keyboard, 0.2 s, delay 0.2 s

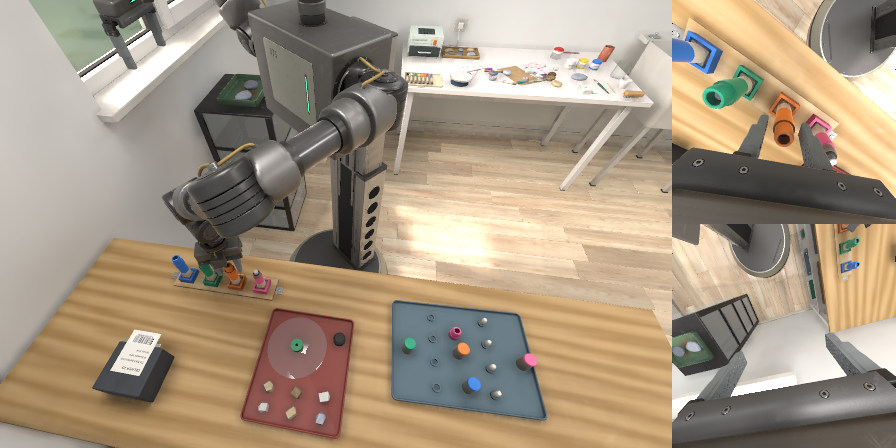R -467 295 784, -6 100 7, -23 5 -97, 110. L -318 748 443, 0 100 0, 98 0 21, 43. Base. Camera 1646, -1 78 63, 100 2 0

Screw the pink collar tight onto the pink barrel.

L> d12 r24 s3 q2
